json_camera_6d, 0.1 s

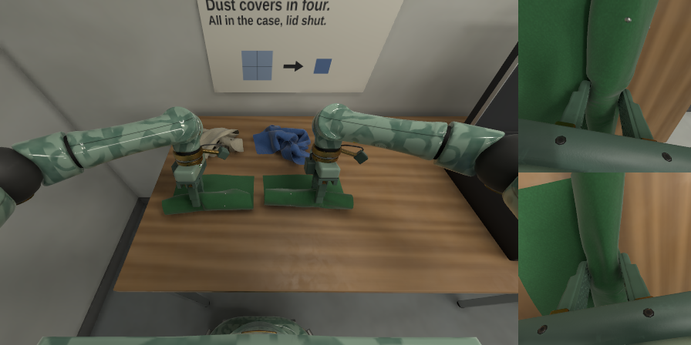R 166 62 563, 0 83 55, 0 55 -83, 36. L -174 71 559, 0 84 54, 0 54 -84, 36. Base. Head 0 52. Camera 516, 0 -62 -78
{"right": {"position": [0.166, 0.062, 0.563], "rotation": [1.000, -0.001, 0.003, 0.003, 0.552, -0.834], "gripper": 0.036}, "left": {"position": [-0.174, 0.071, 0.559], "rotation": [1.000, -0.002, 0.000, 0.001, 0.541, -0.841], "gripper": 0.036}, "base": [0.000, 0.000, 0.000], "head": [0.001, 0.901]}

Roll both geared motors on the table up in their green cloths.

{"right": {"position": [0.166, 0.058, 0.567], "rotation": [1.000, 0.000, 0.003, 0.003, 0.414, -0.910], "gripper": 0.030}, "left": {"position": [-0.174, 0.066, 0.563], "rotation": [1.000, 0.004, 0.007, 0.005, 0.410, -0.912], "gripper": 0.030}, "base": [0.000, 0.000, 0.000], "head": [0.001, 0.900]}
